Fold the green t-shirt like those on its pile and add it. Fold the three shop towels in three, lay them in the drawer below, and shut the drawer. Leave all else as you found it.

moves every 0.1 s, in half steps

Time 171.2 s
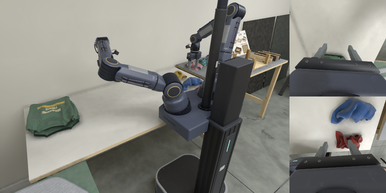C530 R595639594500600500584501554069e635534546 L432627533494599512545514412070e457581452

R543496516
R525498510
hold
hold
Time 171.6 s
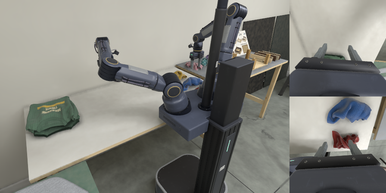C530 R599639596500600500584500554070e636534545 L432627534494599512545514412070e457581452

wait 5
R501500498
hold
R501500498
hold
hold
hold
L502494497503496500500
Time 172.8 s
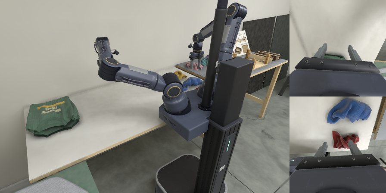C530 R599639596500600500584500554070e636534545 L432627533494599512545514412070e457581452

L504486495506490499500
L503476492507484498500
L503468490510476497500
L504458488512470497500
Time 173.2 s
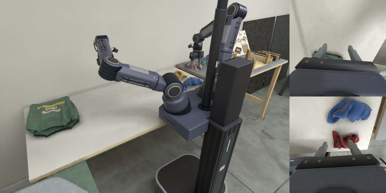C530 R599639596500600500584500554070e636534545 L433622532494598517555518419070e459579448

L508450486516464495500
L512444484518458494500
L515438484519454492500
L521430486521450489500
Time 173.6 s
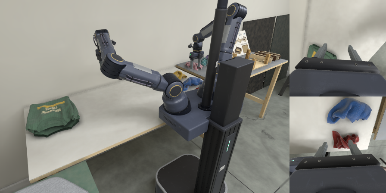C530 R599639596500600500584500554070e636534545 L435610529491596528578524443070e465573441

L527428488523448487500e545454464
L535426491524444486500e554448466
L542428498524442483500e555448472
L549432503523442480500e557450479
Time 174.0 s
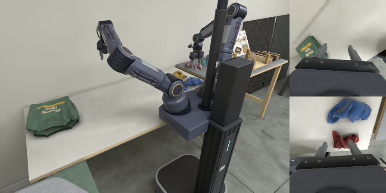C530 R599639596500600500584500554070e636534545 L441595528487591540596521484070e476562434

L557436509523442477500e562448485
L563444516520442475500e563446494
L572452525518440474500e566442506
L577464537515444474500e571440520
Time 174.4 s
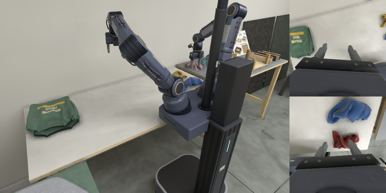C530 R599639596500600500584500554070e636534546 L454583532483587547595503530070e490550433

L583478550510448475500e576438539
L584496558502458481500e574440558
L578518563493470489500e565446573
L571540565485482493500
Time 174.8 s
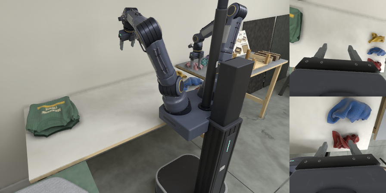C530 R599639596500600500584500554070e636534546 L472582544480588542580491559070e506537445

L560556560480494497500
L557570554478502498500e527478595
L553580549477506497500e511490593
L546588541477508494500e501498592
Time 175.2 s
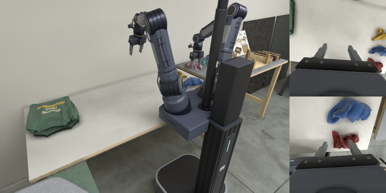C530 R599639596500600500584500554070e636534546 L484597557481595526579499561070e511532466

L544590534476508492500e497504589
L540586524479506488500e491510579
L538580517481506488500e487514569
L537576511484506488500e485516562
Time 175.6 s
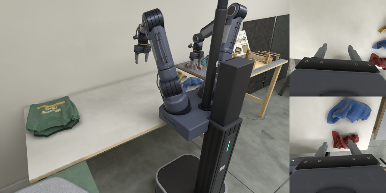C530 R599639596500600500584500554070e636534545 L493616564490599511583502556070e510534484

L531568506486504489500e484518553
L526554502489502489500e484518543
L523542500492502491500e485514532
L517530498495502494500e490510523
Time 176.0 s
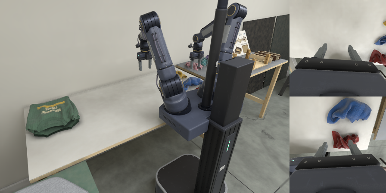C530 R599639596500600500584500554070e636534545 L499629566498600502584501554070e506537493

L510518497497502495500e493508515
L504506498e497504508
L501500498500500500500e499502502
L500498497
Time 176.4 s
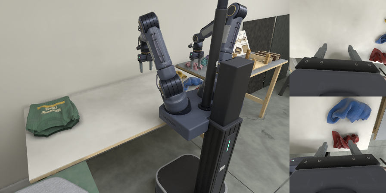C530 R599639596500600500584500554070e636534545 L500632566500600500584500554070e505538495

hold
hold
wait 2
L498500496
hold
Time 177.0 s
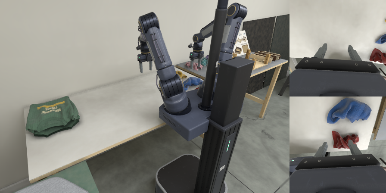C530 R599639596500600500584500554070e636534545 L500632565500600500584500554070e505538495

hold
hold
R500500497500492500500
R498500496500486500500
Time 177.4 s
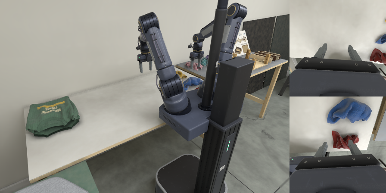C530 R599639596500600500582500557070e636534545 L500632565500600500584500554070e505538495

R499500494500482500500
R499500494500482500497
R499502494500480500500
R497502495500478500500
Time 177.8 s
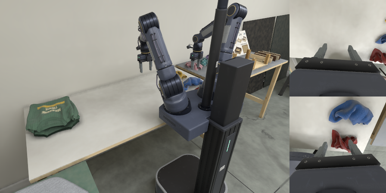C530 R598640595500600500573500568070e636534546 L500632565500600500584500554070e505538495

R497502495500476500500
R498504493500476500497
R499504494500476500500
R499504494502474501500
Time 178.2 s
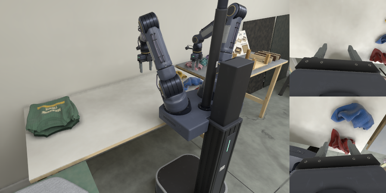C530 R598641595500600500559500581064e636534546 L500632565500600500584500554070e505538495

R498506493502472501500
R498508493500472500497
R497508495501470498500
R497508495500468500500
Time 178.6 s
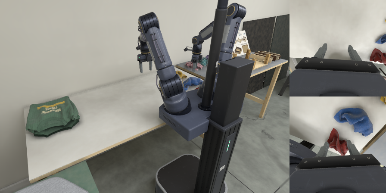C530 R597643594500600500540500592061e635534547 L500632565500600500584500554070e505538495

R498510493500468500500
R498510493500468500496
R498512493500466500500
R499512494500466500500
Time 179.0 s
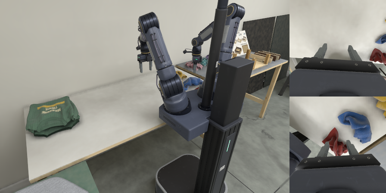C530 R597646593500600500515500599057e635534548 L500632565500600500584500554070e505538495

R499514494500466500500
R498514493500464500496
R498514493500464500500
R498514493500464500500
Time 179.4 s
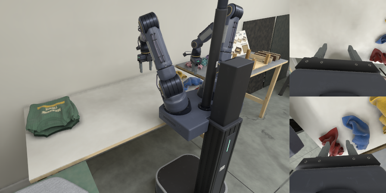C530 R596649592500600500488500599053e633535550 L500632565500600500584500554070e505538495

R499516494502464501500
R499516494502464501496
R499516494500466500500
R499518494500468500500
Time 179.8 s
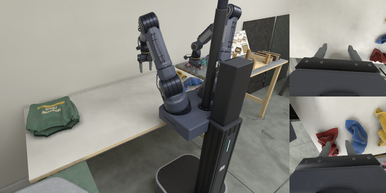C530 R596653591500600500461500592049e632536553 L500632565500600500584500554070e505538495

R499518494500472500500
R499520494500474500500
R499522494500476500500
R499524494500476500496
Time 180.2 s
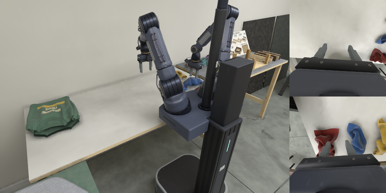C530 R596658590500600500444500583049e630537557 L500632565500600500584500554070e505538495

R498524496500476500500
R499524494500476500495
R501526496502476501500
R501528496502478501500
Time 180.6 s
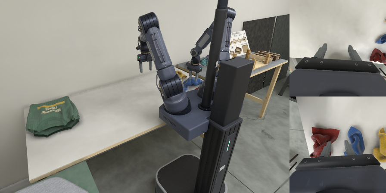C530 R595664590500600500430500571044e627539561 L500632565500600500584500554070e505538495

R501528496500478500500
R498528496500478500497
R498528496500478500500
R501528496500478500500
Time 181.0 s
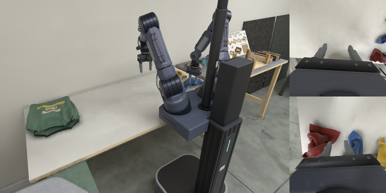C530 R595670589500600500419500559041e624542567 L500632565500600500584500554070e505538495

R501528496500480500500
R501528496500480500500
R500526497502482501500
R500526497502482501497
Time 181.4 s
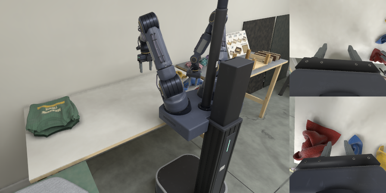C530 R595677589500600500411500546041e621545573 L500632565500600500584500554070e505538495

R501526496501482498500
R501524496500484500500
R500524497500486500500
R502522497500486500500
